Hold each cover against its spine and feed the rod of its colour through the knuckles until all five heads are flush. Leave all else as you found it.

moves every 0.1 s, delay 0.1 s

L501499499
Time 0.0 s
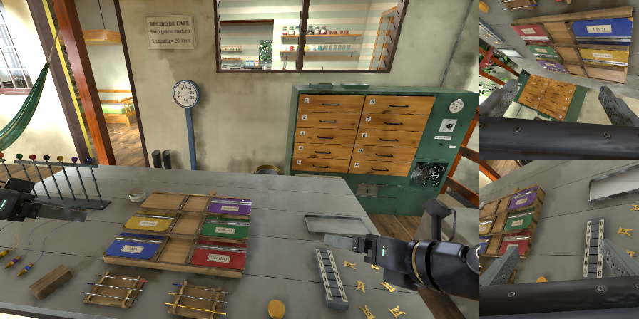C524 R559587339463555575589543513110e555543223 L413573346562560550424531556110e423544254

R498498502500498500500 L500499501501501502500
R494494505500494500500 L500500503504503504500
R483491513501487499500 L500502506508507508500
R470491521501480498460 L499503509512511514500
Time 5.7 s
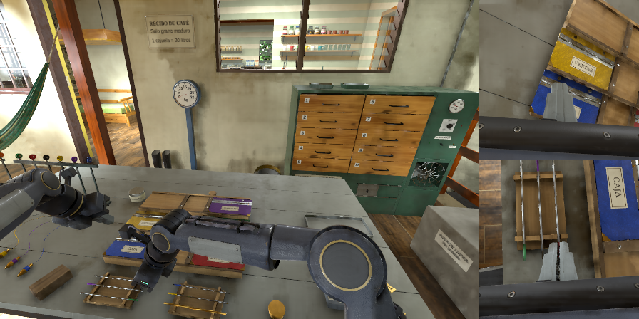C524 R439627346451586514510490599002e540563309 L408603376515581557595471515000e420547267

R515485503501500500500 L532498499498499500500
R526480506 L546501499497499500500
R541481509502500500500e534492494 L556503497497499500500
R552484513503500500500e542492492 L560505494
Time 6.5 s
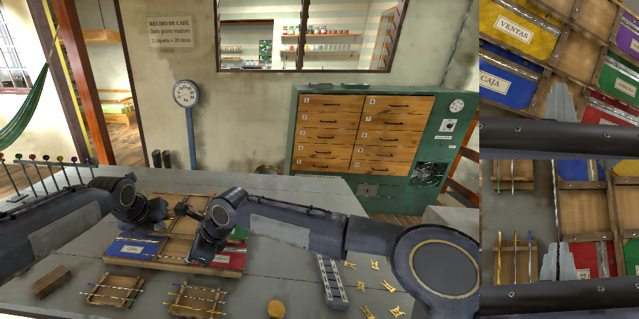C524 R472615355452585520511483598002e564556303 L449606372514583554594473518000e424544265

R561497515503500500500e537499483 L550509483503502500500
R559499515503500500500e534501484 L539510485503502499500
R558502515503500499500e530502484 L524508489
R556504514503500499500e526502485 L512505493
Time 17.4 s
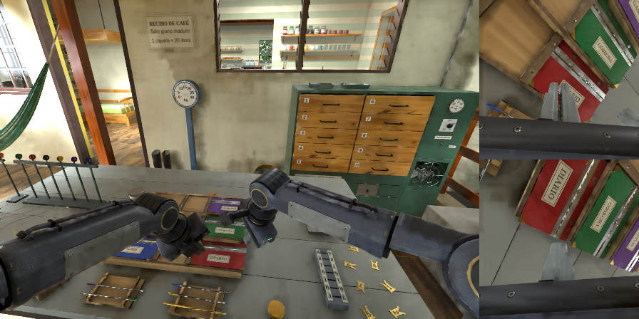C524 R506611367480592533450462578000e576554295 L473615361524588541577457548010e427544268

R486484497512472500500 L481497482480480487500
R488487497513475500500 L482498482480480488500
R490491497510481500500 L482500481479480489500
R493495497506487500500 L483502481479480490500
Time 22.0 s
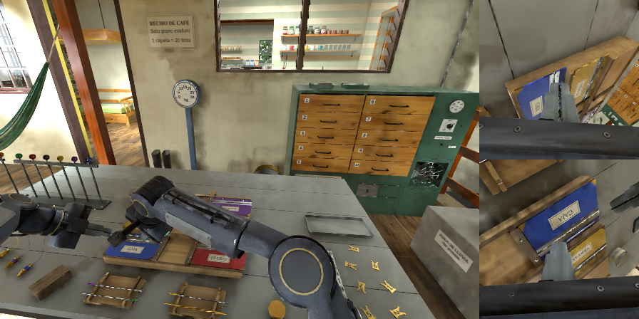C524 R433612370461584538420449531000e526572313 L400616378549570552509437577002e410557282

L490502505
L498500502501500500500
L501499500
hold
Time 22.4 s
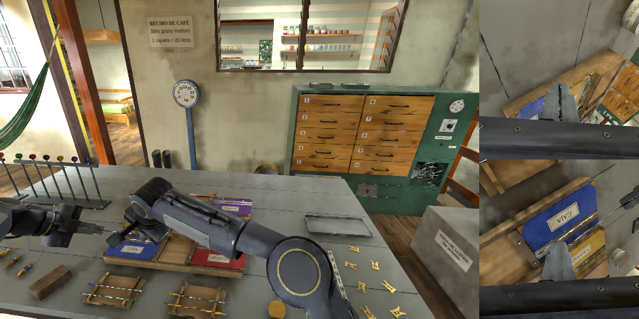C524 R433613370461584538420449531000e526572313 L393618382549567555508433574002e407561286

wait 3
R502499499 L502498499
hold
L502498499
hold
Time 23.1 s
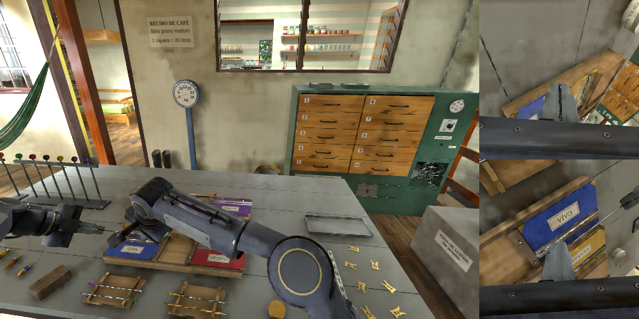C524 R433613370461584538420449531000e526572313 L394618382549567555508433574002e407561286

hold
R497498501 L493499500
R491499503 L484500501
R482507506 L470501503
R478514508 L460501505
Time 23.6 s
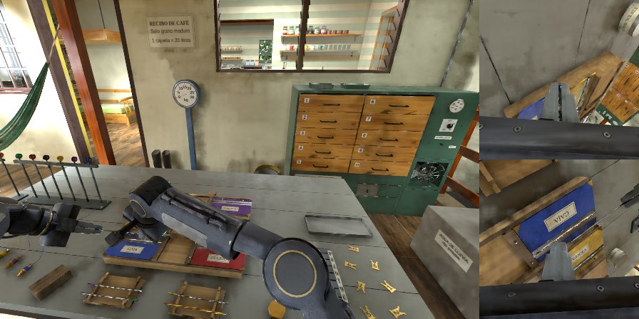C524 R431612370461584538420449531000e523574313 L390618382549567555508433574002e406562287

R481518507 L456503505
R488518505 L460505504
R495514502 L472509503
R499509500 L485512501
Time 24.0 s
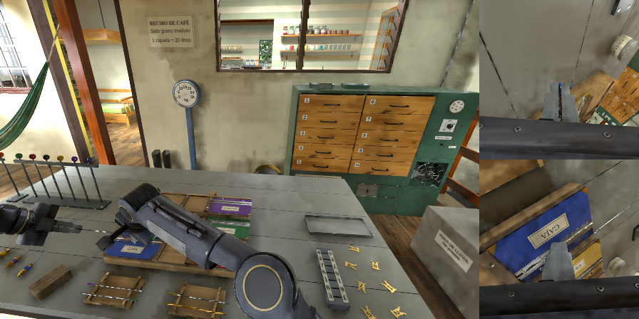C524 R423620374461584538420449531000e513582312 L372620384549567555508433574002e397577295

R502505501 L496510500
R502503502 L504505499
L506501498
R501501501 L505500498
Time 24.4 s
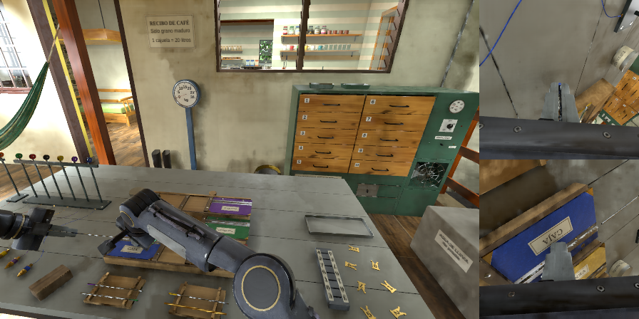C524 R422623374461584538420449531000e513583313 L369624385549567555508433574002e395581297

L503499499
hold
hold
hold
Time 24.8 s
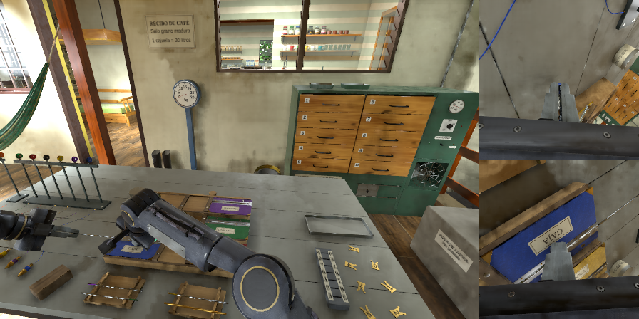C524 R422623375461584538420449531000e513583313 L370624385549567555508433574002e396580296

L501500500
L503500500
L506499499
L507498498
L506499499
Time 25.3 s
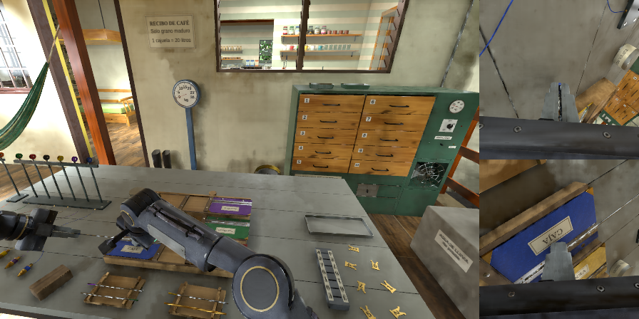C524 R422623375461584537420449531000e513583313 L370625385549567555508433574002e396579296

L504498499
hold
hold
L501499499
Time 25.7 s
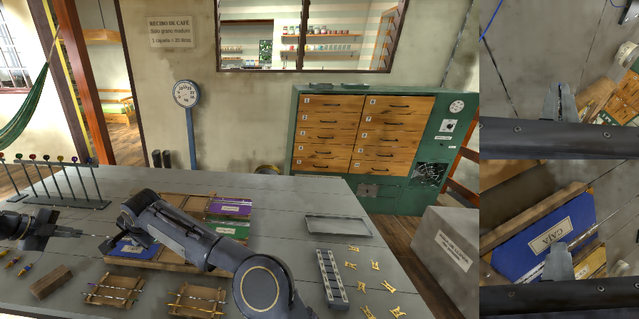C524 R422623375461584537420449531000e513583313 L372624385549567555508433574002e397577295

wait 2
L504499499
L508499498
L512499497
L516498497
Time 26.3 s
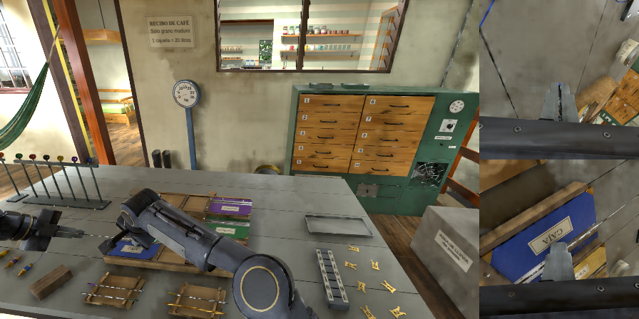C524 R422623375461584537420449531000e513583313 L374625384549567555508433574002e398576295

L522498497
L526499496
L529499495
L531498495
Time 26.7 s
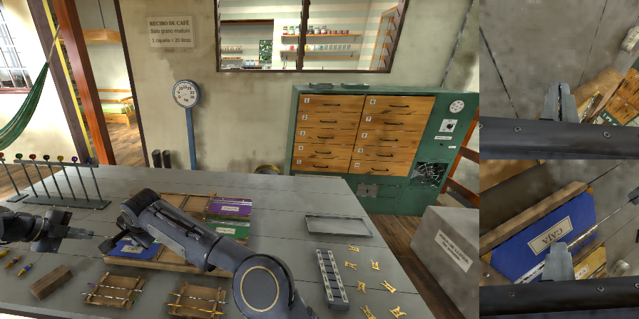C524 R422623375461584538420449531000e513583313 L383625383549567556508433574002e402569291

L531498496
L531499496
L529499496
L523499497500501499514
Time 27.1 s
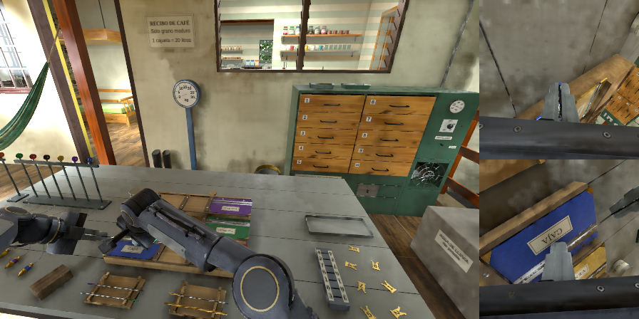C524 R423623375461584538420449531000e513583313 L395625382548567556508433574002e407561286

L515499498
hold
hold
hold
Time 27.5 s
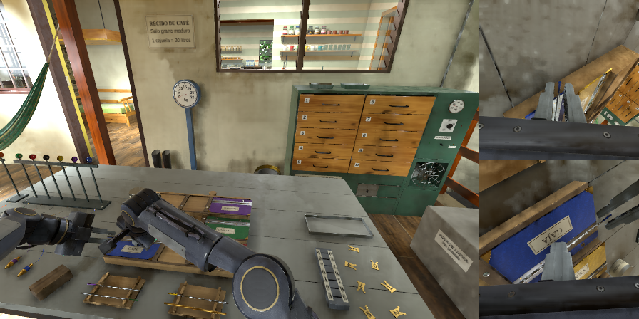C524 R422623375461584538420449531000e513583313 L400625382549567556508433574016e408559284

hold
L500499499
hold
L500499499
L498499500
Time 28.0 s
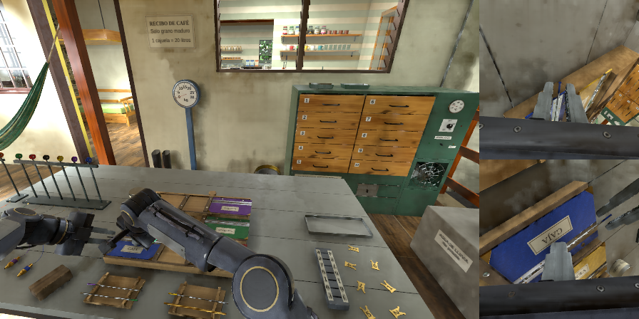C524 R422623375461584538420449531000e513583313 L400625382549567556508433574016e408559285

L495499500500499501500
L491500501500496506500
L488501502501491511500
L489501502502486515500
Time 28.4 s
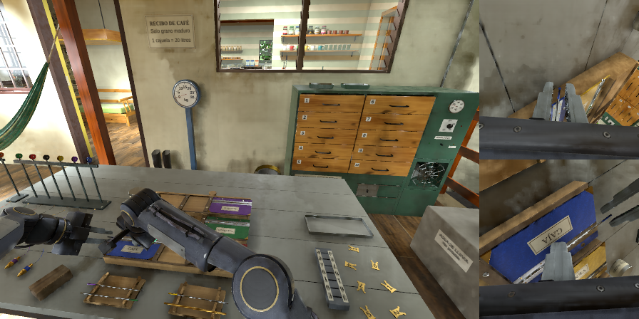C524 R422623375461584538420449531000e513583313 L397625382543570558508433574016e409559284

L490501501502484518500
L492500500502485517500
L494499500502489512484
L496499500501494506500
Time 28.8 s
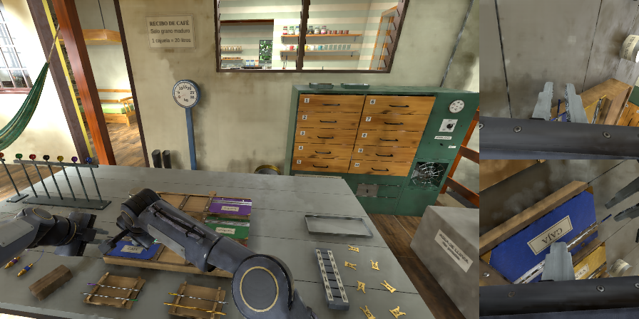C524 R422623375461584538420449531000e513583313 L392626383512575566508433574016e415552279

hold
hold
hold
hold
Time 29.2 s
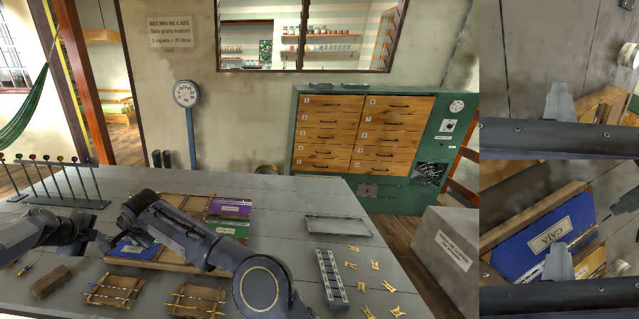C524 R422623375461584538420449531000e513583313 L391626383508575566508433574000e417551278

L502499499
L503499499
L505499499
L511499498
L516499497
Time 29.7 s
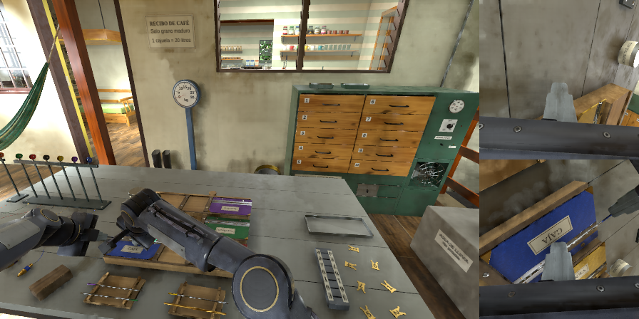C524 R422623375461584538420449531000e513583313 L392626383508575566508433574000e417551278

L518499497
L521499497
L519499497
L515499498
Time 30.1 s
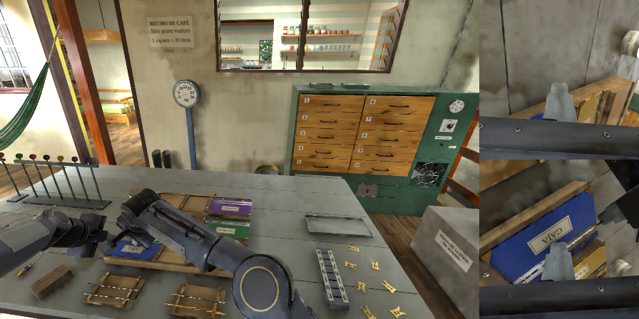C524 R422623375461584538420449531000e513583313 L400626382507574566508433574000e419549276

L511499498500501500500
L509499498
hold
L506500499
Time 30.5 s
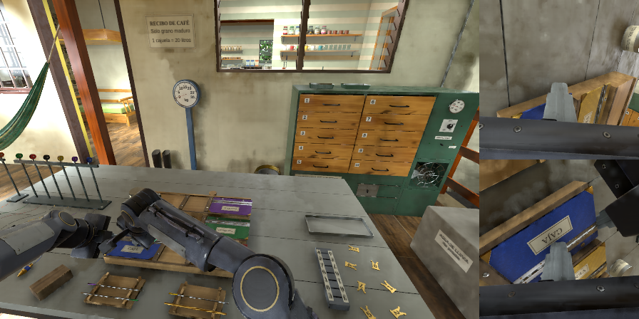C524 R423623375461584538420449531000e513583313 L402626382506574567508433574000e421549275

L500499499
L494499500
L491499501
L493499500
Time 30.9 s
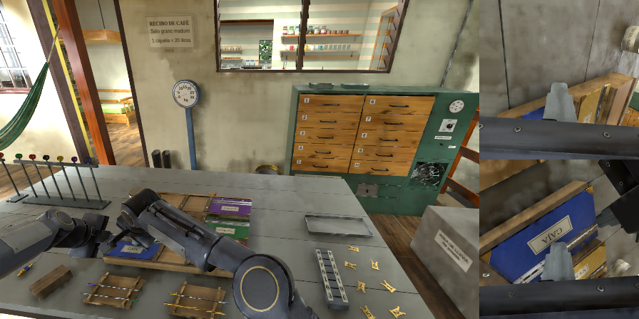C524 R422623375461584538420448531000e513583313 L400626382507574566508433574000e420549276

hold
hold
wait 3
L500499499
hold
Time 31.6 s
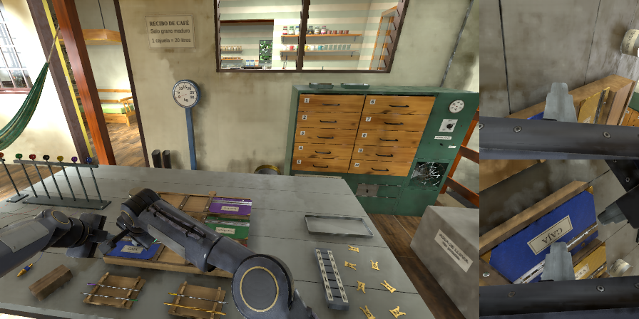C524 R422623375461584538420449531000e513583313 L399626382508574566508433574000e419549276

L500499500
hold
hold
R501498499 L499495498500502502500
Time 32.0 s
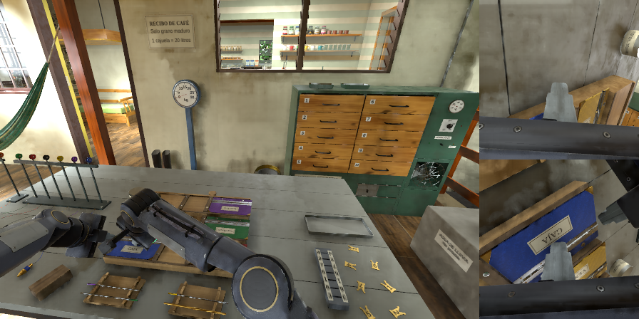C524 R422623375461584538420449531000e513583313 L398626382508574566508433574000e419550276

R501495498 L497490497500505505500
R502489496499502501500 L495483495500512509500
R504483491498504502500 L495479494499518514500
R509482482493509505500 L496477492499522517500
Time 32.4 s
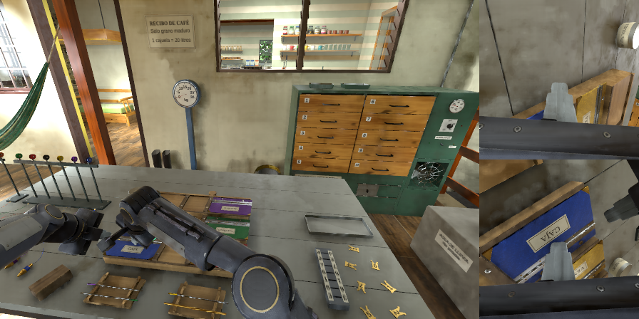C524 R423620374461584538421448534000e513582313 L397621381508576565525435572000e419549275

R514484474488515509515 L498477492499524518500
R517487469485520511500e531477499 L499478491499526518500
R517493466483522511500e531479498 L500480491499526518500
R517497464482523511500e530480496 L499480491500526518500
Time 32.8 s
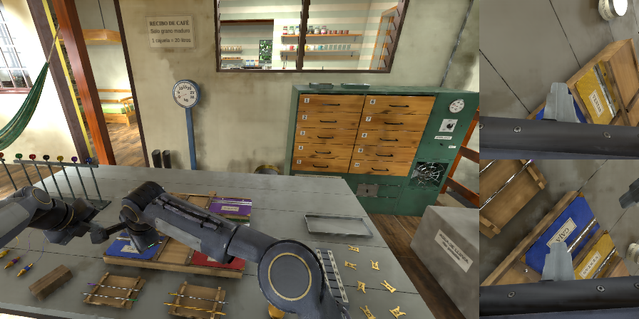C524 R429614363458585532439448560004e522573312 L396612378511579560565449557000e419548272

R518499464482523511500 L500481492500526517500
R517501465481523510500 L501485492499525515500
R517502466481523509500 L501488492499522513500
R516504465481524509500 L501492494500516510500
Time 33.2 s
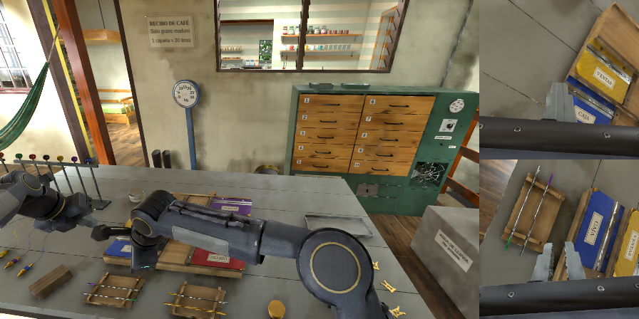C524 R436615348455586523473462589015e535564309 L395605374513583554591469526000e419548271

R515506467481522508500 L501496496501509505500
R512508471484519506500 L501499497500504502500
R509509478488514504500e508490488 L500499499500501501500
R505506486493508503500e503492490
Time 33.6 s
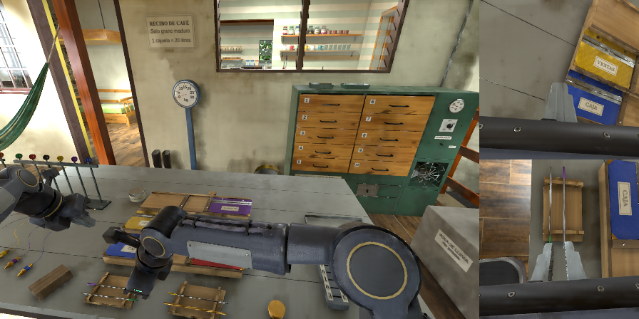C524 R442618335452586516506485599015e544557304 L395604373513584553596475515000e419548270

R502503494497503501500e499496494 L501499499
hold
hold
R501499499
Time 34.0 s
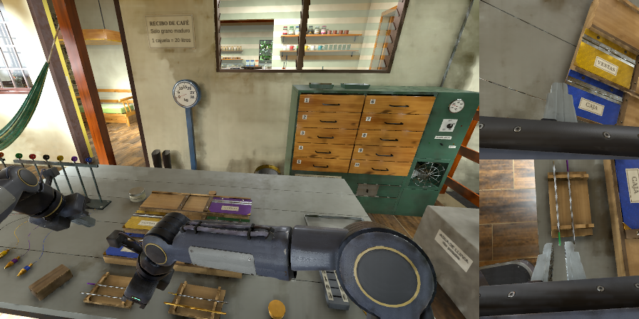C524 R442619333451586514511490599015e545555300 L395603373513584553596476515000e419548270

hold
R500500499
R496507500e493500499
R492514501e487500498
R491515501e486500497
R493513501e487500497
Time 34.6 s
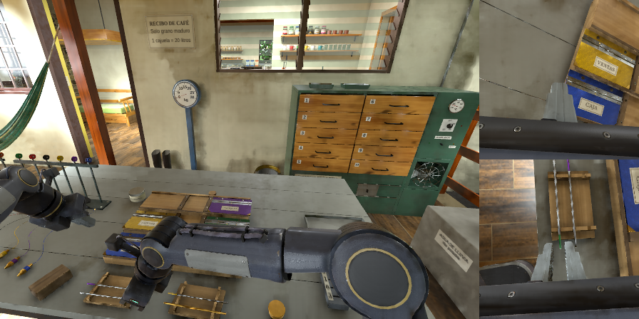C524 R440622333452586514510490599015e542555300 L395603373513584553596476515000e419548270

R496508500e491500497
R498504500e495499497
hold
hold
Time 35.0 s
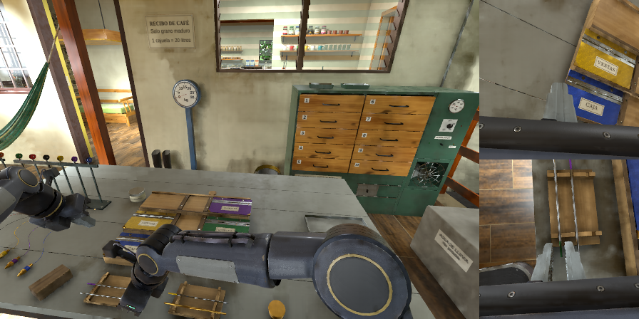C524 R438627334452586514511490599015e537555299 L395604373513584553596476515000e419548270

hold
R501499499500500500485
hold
hold
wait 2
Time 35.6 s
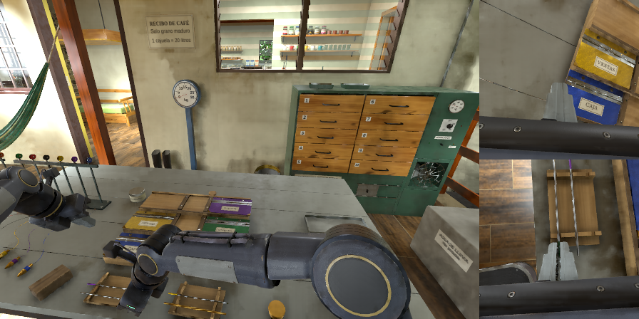C524 R438627334452586514511490599002e537555299 L395604373513584553596476515000e419548270

hold
hold
hold
R502496500 L507497500
R504492501e501496495 L516495502
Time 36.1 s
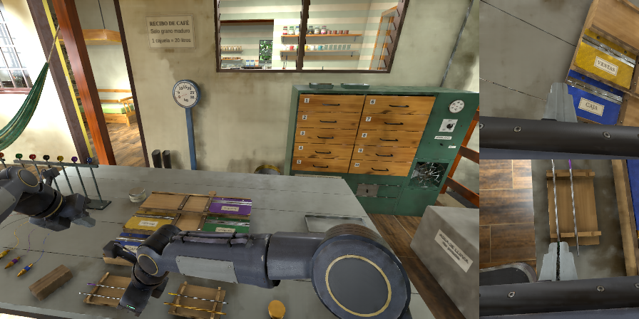C524 R438627334452586514511490599002e537555299 L395604373513584553596475515000e419548270

R513485507e507493492 L532494505
R524481515501500500500e517494495 L546495508
R536480524502500500500e527496499 L556497510
R544483529502500500500e532497501 L560499511
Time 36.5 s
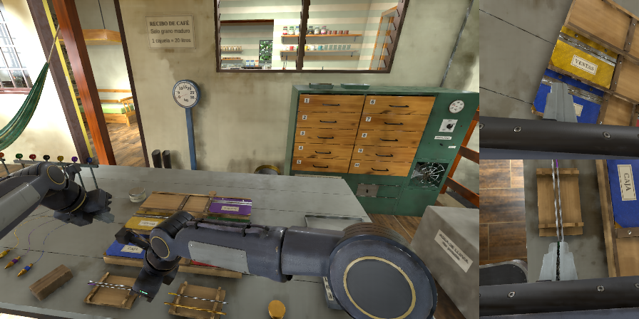C524 R445620339452586515510488599002e541552296 L410602376513584553596476515000e421547269

R550486533503500500500e533498501 L562500511
R552489534503500499500e532500501 L562502511
R551491534502501499500 L561503511
R552492534502501500500 L562504511
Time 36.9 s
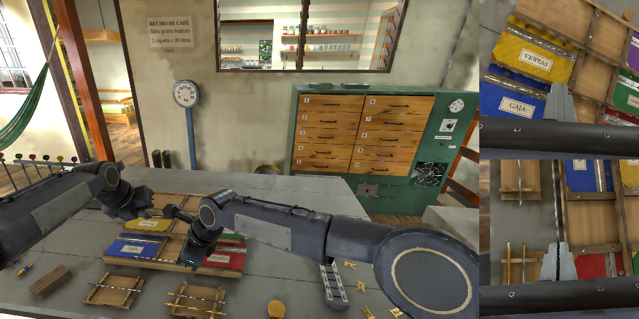C524 R466615354452586519510485598002e555552297 L437603382513584553596476515000e424546272

R552494534503500500500 L560505510
R551495534503500499500 L558507510
R551496535503500499500 L553508509
R551497535503500500500 L544509508
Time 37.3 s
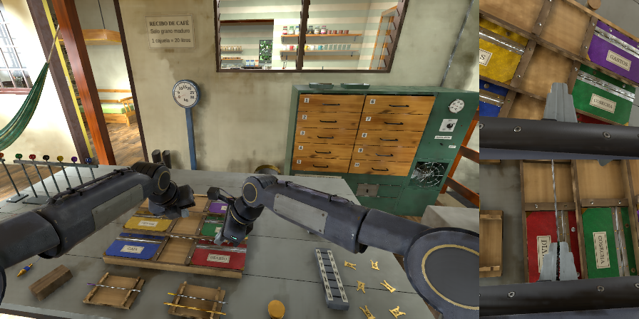C524 R488613369452585522511481598002e566553297 L462606387513584553596476515000e431546281

R550499533503500500500 L528506505
R550500533503500499500e517513511 L515504502
R547502531 L506502500
R540503527
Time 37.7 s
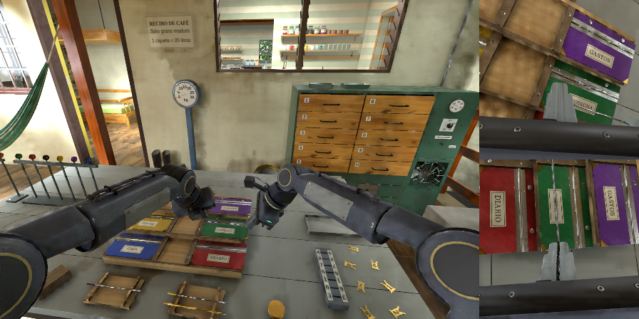C524 R510612385453584525510477597002e574557300 L473608390513584553596476515000e437547286

R527503518501501500500 L500499499
R513502508
R505501502
hold
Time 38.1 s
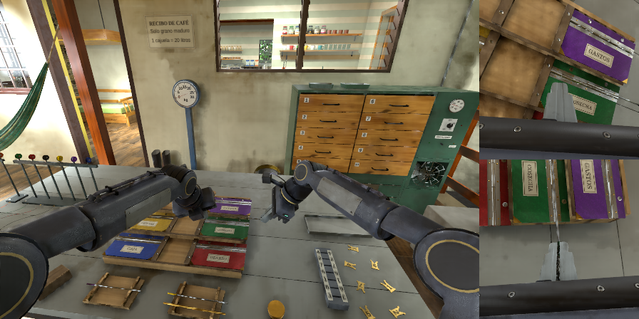C524 R520614392453584526511476596002e577561303 L473609390513584553596476515000e437547286

hold
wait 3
R499499499
R498499500
hold
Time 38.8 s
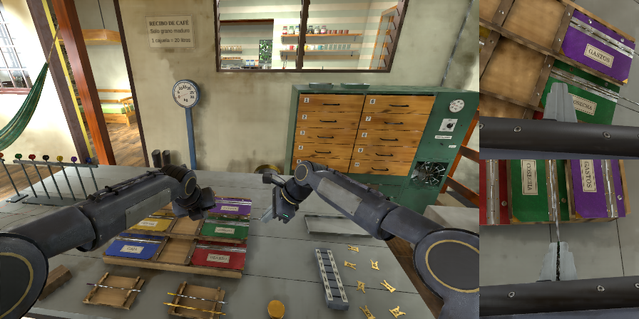C524 R520614392453584526511476596002e577561304 L473609390513584553596476515000e437547286

R500499499
hold
R501499499 L501499499
R507500498 L505499500
R517500497 L510500500
R531500495 L519506501
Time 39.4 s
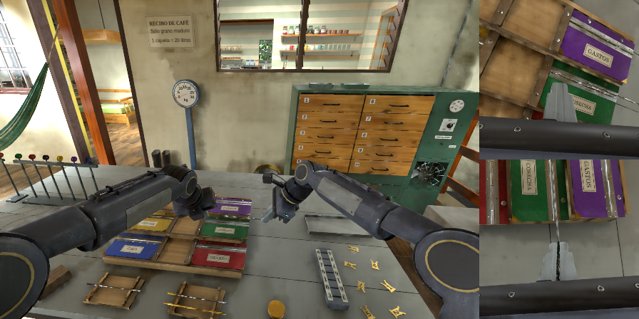C524 R521614392453584526511476596002e578561303 L474608390513584553596476515000e437547287

R540501494 L525514502e510505514
R545503494 L522519502
R541505494 L514518501
R530509495 L507514500
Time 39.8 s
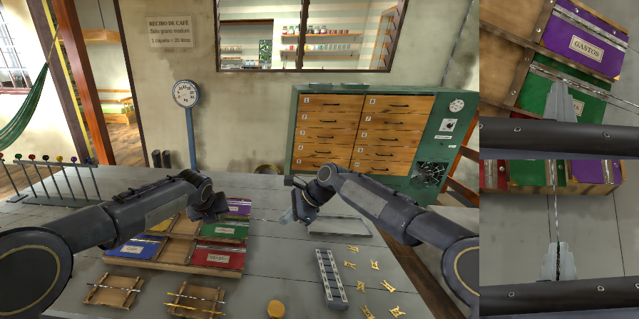C524 R537615390453584526511476596002e585561299 L483614391513584553596476515000e441549291

R518512497 L502510501
R505510498 L500506501
R497507499 L500503501
R495503500 L500501501
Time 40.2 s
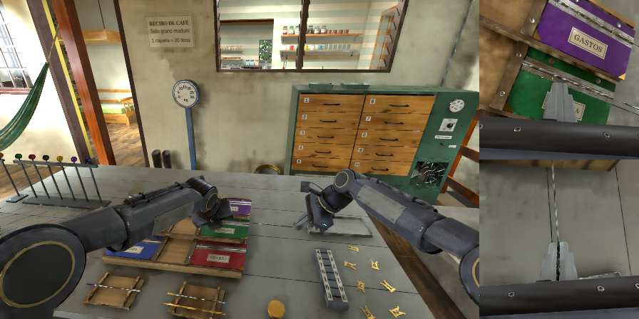C524 R545620389453584526511476597002e589561297 L485619392513584553596476515000e442550293

R496500500
L499501501
hold
hold
